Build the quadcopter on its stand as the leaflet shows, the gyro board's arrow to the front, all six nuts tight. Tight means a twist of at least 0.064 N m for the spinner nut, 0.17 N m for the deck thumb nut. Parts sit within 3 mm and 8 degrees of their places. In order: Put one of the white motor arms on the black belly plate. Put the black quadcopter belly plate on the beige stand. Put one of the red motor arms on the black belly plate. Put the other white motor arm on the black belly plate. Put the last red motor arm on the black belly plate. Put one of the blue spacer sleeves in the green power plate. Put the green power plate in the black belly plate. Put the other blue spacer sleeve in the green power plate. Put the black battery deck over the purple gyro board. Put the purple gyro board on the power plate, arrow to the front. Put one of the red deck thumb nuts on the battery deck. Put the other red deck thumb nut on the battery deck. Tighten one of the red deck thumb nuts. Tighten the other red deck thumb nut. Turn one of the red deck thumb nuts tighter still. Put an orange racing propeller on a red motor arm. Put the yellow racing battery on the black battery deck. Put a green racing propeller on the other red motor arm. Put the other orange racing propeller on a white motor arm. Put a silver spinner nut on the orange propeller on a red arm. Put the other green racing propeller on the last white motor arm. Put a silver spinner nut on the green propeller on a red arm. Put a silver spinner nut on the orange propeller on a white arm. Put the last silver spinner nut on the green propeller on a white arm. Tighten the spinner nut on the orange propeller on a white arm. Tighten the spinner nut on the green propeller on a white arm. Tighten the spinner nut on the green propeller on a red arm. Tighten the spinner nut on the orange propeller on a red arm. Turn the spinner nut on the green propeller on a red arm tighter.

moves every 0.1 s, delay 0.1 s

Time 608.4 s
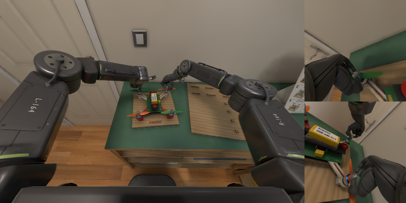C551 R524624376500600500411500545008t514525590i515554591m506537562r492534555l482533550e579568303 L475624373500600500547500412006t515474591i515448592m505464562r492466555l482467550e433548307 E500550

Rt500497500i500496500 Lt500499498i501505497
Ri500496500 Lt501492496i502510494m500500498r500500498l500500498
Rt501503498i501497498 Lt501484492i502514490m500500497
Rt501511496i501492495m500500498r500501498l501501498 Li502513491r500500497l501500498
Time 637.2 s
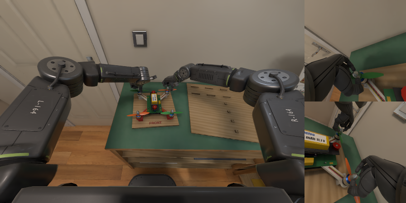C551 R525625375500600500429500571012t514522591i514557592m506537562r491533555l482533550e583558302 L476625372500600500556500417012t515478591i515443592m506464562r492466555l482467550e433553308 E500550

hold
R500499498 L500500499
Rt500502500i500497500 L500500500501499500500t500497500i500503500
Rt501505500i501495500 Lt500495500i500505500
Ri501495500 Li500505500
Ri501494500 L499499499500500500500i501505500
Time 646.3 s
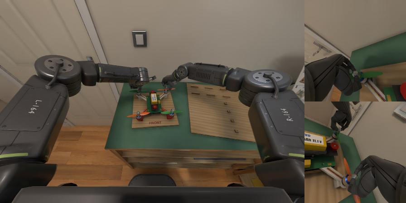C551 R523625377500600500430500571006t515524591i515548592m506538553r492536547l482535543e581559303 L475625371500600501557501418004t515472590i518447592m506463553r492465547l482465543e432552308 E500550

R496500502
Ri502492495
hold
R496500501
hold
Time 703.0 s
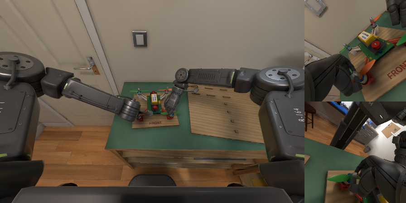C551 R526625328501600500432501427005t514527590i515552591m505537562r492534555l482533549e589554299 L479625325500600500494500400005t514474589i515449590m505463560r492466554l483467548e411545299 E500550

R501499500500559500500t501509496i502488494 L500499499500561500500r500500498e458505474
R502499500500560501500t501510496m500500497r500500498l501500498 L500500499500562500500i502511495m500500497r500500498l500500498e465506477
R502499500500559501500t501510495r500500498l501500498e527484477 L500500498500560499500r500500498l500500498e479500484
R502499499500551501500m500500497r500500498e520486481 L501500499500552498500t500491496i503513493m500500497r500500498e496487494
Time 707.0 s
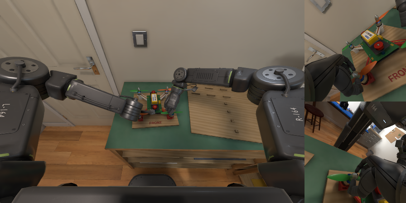C551 R527625328500600500451500413012t514522590i515556592m505536562r492534556l482533550e584555302 L479625325500600500518500402012t514478590i515443592m505464563r492466556l482467550e414550302 E500550

L499500499499497500500e505494501
L499500500499494500500t500497500i500503500e511490503
L500499500500494500500t500495500i500505500
Li500505500
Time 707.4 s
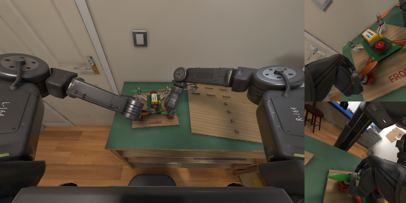C551 R527625328500600500451500413012t514522590i515556592m505536562r492534556l482533550e584555301 L479625325500600500523500403009t514476590i515446592m505464563r492466556l482467550e416547302 E500550

Li500505500
Lt500503500i501505500
Lt500497498i501506497m500500499r500500499
Lt501490495i502511493m500500497r500500497l501500498
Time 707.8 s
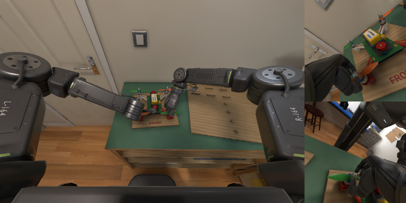C551 R527625328500600500451500413012t514522590i515556592m505536562r492534556l482533550e584555301 L479625325500600500524500403007t514476590i515449592m505464562r492466556l482467550e417547302 E500550

Lt502483492i503514490
L500499498500501500500t502485493m500500497
L500499498500509500500t502483492i503516491m500500497r500500498l501500498e497492497
L500499499500519500500i503516490r500500498
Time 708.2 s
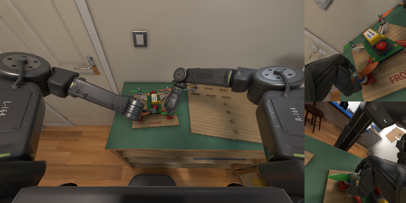C551 R527625328500600500451500413012t514522590i515556592m505536562r492534556l482533550e585555301 L479625325500600500518500402005t514474590i515449592m505463558r492467552l483467547e416546302 E500550

L500500499500526500500m500500497r500500498l500500498e485489491
L500500499500527500500r500500498l500500498
L500500499500519500500
Lt503484491m500500498r500500498l500500498
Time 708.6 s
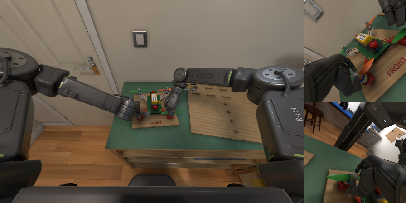C551 R527625328500600500451500413012t514522590i515556592m505536562r492534556l482533550e585555301 L479625325500600500492500400004t514474590i516449592m505463556r492467550l483467545e411543299 E500550

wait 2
Lm500499498r499499499l500499499
L501500498500502500500
L501500498500510500500
L501500499500519500500e484507492
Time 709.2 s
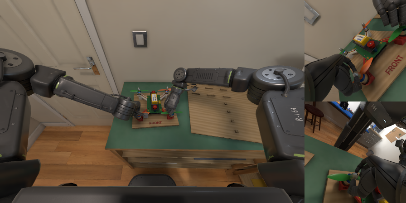C551 R527625328500600500451500413012t514522590i515556592m505536562r492534556l482533550e584555301 L479625325500600500488500401005t514473590i516449592m505462553r492466548l482466543e410543298 E500550

L501500499500526500500r500499499l500499499e477511488
L500500499500526500500e475514487
L500500499501519500500
hold
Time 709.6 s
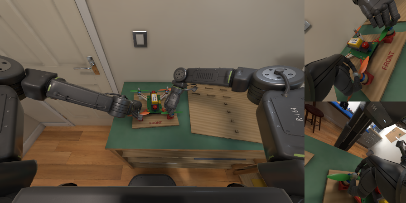C551 R527625328500600500451500413012t514522590i515556592m505536562r492534556l482533550e585555301 L479625325499600500461499408005t515473590i516449592m505462553r492465547l482465543e403546294 E500550

hold
hold
hold
L501500498500510500500
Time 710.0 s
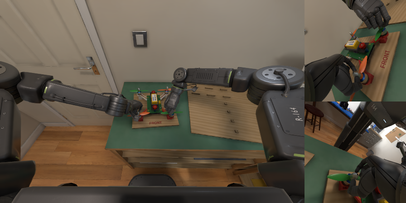C551 R527625328500600500451500413012t514522590i515556592m505536562r492534556l482533550e584555301 L479625325499600500457500410005t515473590i516449592m505462553r492465547l482465543e402547294 E500550

L501500498500520500500e492498494
L501500498500527500500e490499492
L500500499500527500500e489501492
L500499499500519499500
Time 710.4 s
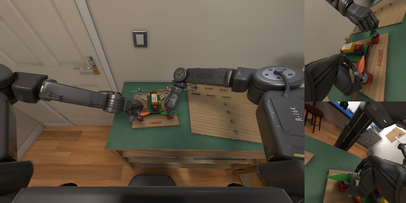C551 R527625328500600500451500413012t514522590i515556592m505536562r492534556l482533550e585555301 L479625325499600500434500425005t515473590i516449592m505462553r492465547l482465543e399546292 E500550

hold
hold
hold
hold
L500500498500510501500e500500500
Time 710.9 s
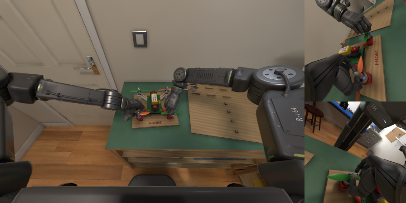C551 R527625328500600500451500413012t514522590i515556592m505536562r492534556l482533550e585555301 L479625325500600500428500430005t515473590i516449592m505462553r492465547l482465543e398546291 E500550

L500500498500520501500e501498500
L500500498500527500500e501497500
L500500498500527500500e502497501
L500500498500519499500
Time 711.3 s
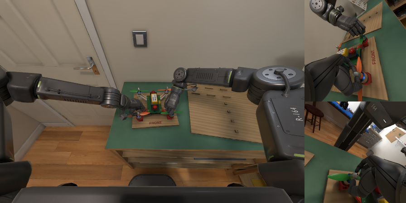C551 R527625328500600500451500413012t514522590i515556592m505536562r492534556l482533550e584555301 L479625325499600500414499448005t515473590i516449592m505462553r492465547l482465543e398545290 E500550

hold
hold
Lt502485492i503517489r500499499
hold
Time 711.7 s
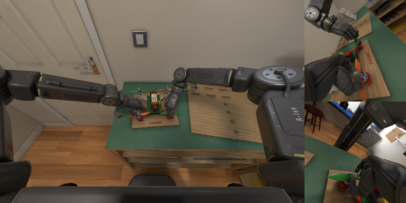C551 R527625328500600500451500413012t514522590i515556592m505536562r492534556l482533550e585555301 L479625325500600500409500459004t516473590i516449592m505462553r492465547l482465543e398545290 E500550

Lt501488494i502513492r500499500
Lt500496498i501505498r500500501
L499500499500499500500t500501500i501500500e498507500
L500500498500498500500t500502500i501499500r500501500e496510499
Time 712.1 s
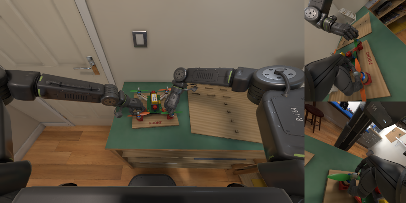C551 R527625328500600500451500413012t514522590i515556592m505536562r492534556l482533550e584555301 L479625325500600500409500459005t516473590i515449592m505462553r492464547l482465542e398546290 E500550

Lt500502500i501498500e496511499
Lt500503500i500498499
Lt499504500i499495499m500500502r500500501l500500501
L500499499t499502500m500501505l500501503
